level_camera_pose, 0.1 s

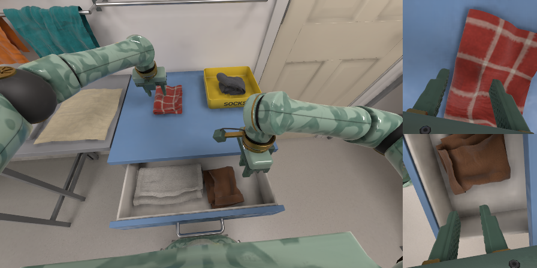R 127 423 174, 1 99 -12, -9 12 99, 26. L -186 429 512, -2 96 27, 100 -1 9, 52. Base. Head -5 55. Camera 1281, 0 82 57, 100 0 0
R532606294501599488491512599026 L454607378498596527600499509052 B500500500 E500500

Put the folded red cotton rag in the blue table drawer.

L453612378498596527600499509052
